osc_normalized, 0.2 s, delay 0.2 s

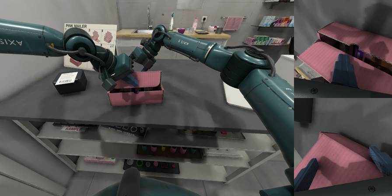R 607 2 92, 7 63 -78, 51 -69 -51, 100. L 479 -8 114, 34 -58 -74, 27 82 -51, 0. Camera 114 -11 331, 77 -10 -63, -12 -99 0

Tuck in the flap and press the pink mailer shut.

[-0.001, -0.001, -0.019, -0.006, -0.032, -0.005, -0.81, -0.020, 0.000, -0.039, 0.001, -0.008, -0.003, 1.00]
